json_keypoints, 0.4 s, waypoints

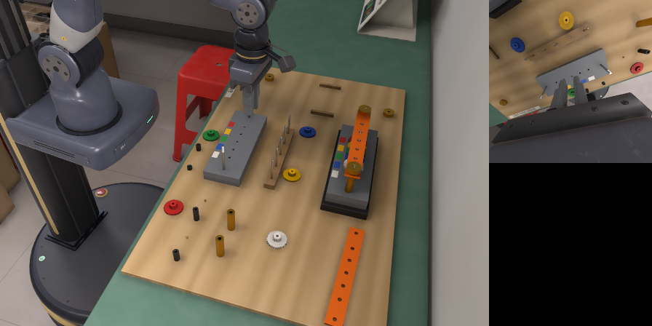R 485 47 957, 0 -1 -100, 0 -100 1, 15. Base. Camera 773 -647 1521, -29 66 -70, 92 40 0
{"arm": {"points": [485.2, 47.4, 1076.5, 484.9, 64.1, 956.4, 484.8, 29.3, 956.6]}, "base": [0.0, 0.0, 0.000]}

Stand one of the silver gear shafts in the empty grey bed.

{"arm": {"points": [545.1, 143.0, 1025.6, 544.3, 160.6, 905.6, 544.2, 125.8, 905.6]}}
